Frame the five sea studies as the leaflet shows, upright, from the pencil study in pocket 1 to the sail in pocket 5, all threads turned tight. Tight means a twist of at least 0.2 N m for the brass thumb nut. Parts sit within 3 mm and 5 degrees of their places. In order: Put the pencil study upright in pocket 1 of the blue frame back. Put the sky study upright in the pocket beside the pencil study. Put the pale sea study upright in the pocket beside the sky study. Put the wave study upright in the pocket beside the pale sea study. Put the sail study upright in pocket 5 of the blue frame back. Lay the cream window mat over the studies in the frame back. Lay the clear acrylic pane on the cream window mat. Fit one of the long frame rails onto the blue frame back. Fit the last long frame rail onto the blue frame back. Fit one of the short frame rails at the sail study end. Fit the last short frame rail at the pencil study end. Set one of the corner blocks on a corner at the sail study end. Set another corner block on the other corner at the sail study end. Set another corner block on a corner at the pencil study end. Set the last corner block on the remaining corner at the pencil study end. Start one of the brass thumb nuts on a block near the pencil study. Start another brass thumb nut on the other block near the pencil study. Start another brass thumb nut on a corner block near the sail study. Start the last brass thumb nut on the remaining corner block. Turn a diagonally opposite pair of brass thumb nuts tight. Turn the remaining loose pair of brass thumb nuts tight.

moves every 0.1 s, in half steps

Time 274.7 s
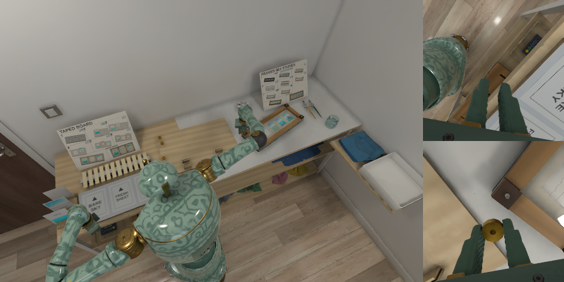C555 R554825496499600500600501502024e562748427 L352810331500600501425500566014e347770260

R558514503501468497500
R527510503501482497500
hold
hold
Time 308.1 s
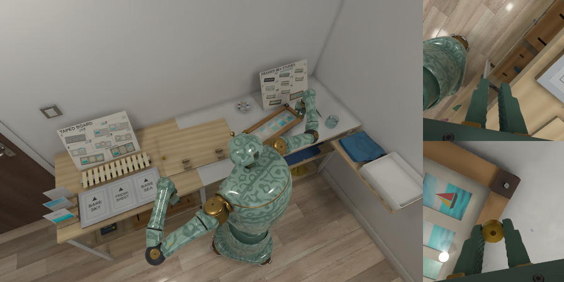C555 R662825531499600500598501479024e653791463 L445810366500600501424500565014e441770294

R535514496501484497500
R514508497499494498500
R504502499
hold
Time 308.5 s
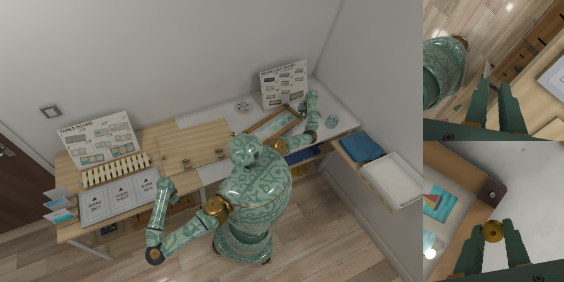C555 R666827531500600500599500487024e652793464 L445810366500600501424500565014e441770294

hold
hold
R504502511
R509504525
R510506535
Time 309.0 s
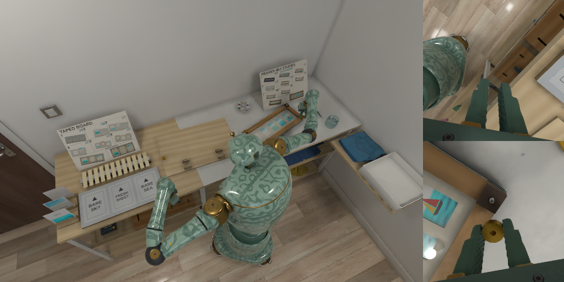C555 R667828534500600499599500487024e651792467 L445810366500600501424500565014e441770294

R510506535
R507508527
R504508518
R503504509
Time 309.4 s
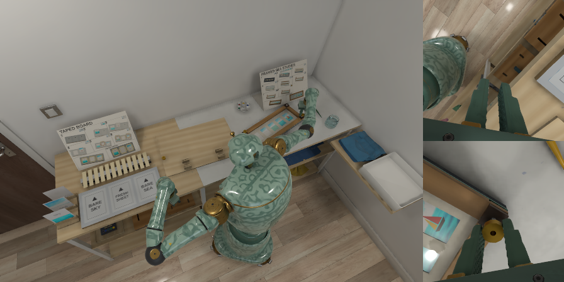C555 R669829539500600499599500487024e648790473 L445810366500600501424500565014e441770294

hold
R500500500
hold
hold
R502502499
